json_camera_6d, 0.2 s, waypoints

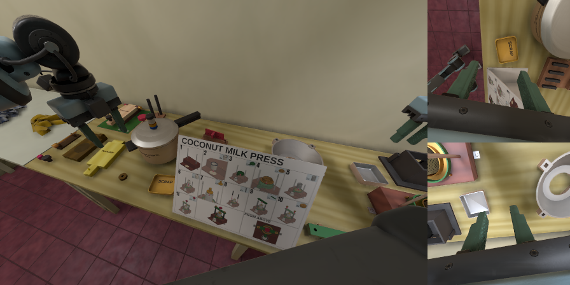R 569 -11 423, 0 71 70, -98 -14 14, 34. L -279 -20 386, 0 71 71, 49 -62 62, 60. Base. Head -12 45. Camera 572, 0 -71 -71
{"right": {"position": [0.569, -0.011, 0.423], "rotation": [-0.194, 0.690, -0.698, -0.981, -0.135, 0.139], "gripper": 0.034}, "left": {"position": [-0.279, -0.020, 0.386], "rotation": [-0.873, -0.348, 0.342, 0.488, -0.618, 0.617], "gripper": 0.060}, "base": [0.000, 0.000, 0.000], "head": [-0.209, 0.784]}

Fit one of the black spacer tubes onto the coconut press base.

{"right": {"position": [0.569, -0.012, 0.422], "rotation": [-0.194, 0.690, -0.697, -0.981, -0.134, 0.140], "gripper": 0.034}, "left": {"position": [-0.280, -0.020, 0.388], "rotation": [-0.873, -0.341, 0.349, 0.487, -0.620, 0.615], "gripper": 0.060}, "base": [0.064, 0.064, 0.069], "head": [-0.206, 0.784]}
